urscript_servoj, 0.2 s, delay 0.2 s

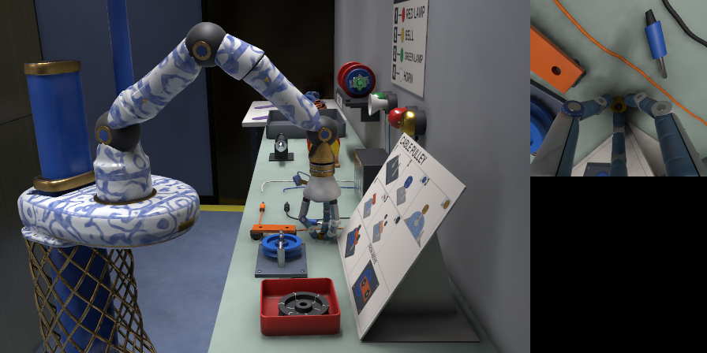R joints -6 47 20 92 -21 45 -3, 538 178 866, 0 0 -100, 78 63 0, 20, tips 0 -18 147, 16 9 147, -15 9 148. Torso joints 555. Base. Camera 1038 -883 1345, -51 82 -27, 85 52 -3
servoj([-0.1087, 0.8141, 0.3546, 1.6066, -0.3657, 0.7890, -0.0589])
rq_move(219)
set_thumb([0.000, -0.018, 0.147])
set_index([0.016, 0.009, 0.147])
set_middle([-0.015, 0.009, 0.148])
set_torso([0.555])
set_base([0.000, 0.000, 0.0000])

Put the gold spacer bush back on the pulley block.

servoj([-0.1086, 0.8150, 0.3546, 1.6063, -0.3658, 0.7888, -0.0593])
rq_move(250)
set_thumb([0.000, -0.009, 0.142])
set_index([0.003, 0.002, 0.140])
set_middle([-0.002, 0.001, 0.140])
set_base([0.000, 0.000, -0.0002])
